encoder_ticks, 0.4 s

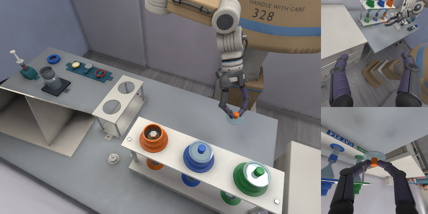R joints 98 30 -97 116 -61 -24 48, 449 -98 165, 48 33 -81, -56 83 0, 13, tips 0 -16 146, 0 14 146. L joints 40 135 -42 131 -7 50 -152, 272 339 358, 40 -68 -61, -63 -69 36, 126, tips 0 75 146, 0 -74 147. Torso joints 641. Base. Camera 859 -237 688, -57 -17 -80, -27 96 -2
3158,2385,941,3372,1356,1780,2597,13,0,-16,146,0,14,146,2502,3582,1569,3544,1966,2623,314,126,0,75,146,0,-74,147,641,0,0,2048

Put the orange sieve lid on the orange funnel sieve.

3252,2478,950,3306,1321,1901,2561,0,0,-7,142,0,2,141,2502,3582,1569,3542,1965,2624,314,126,0,75,146,0,-74,147,641,0,0,2048
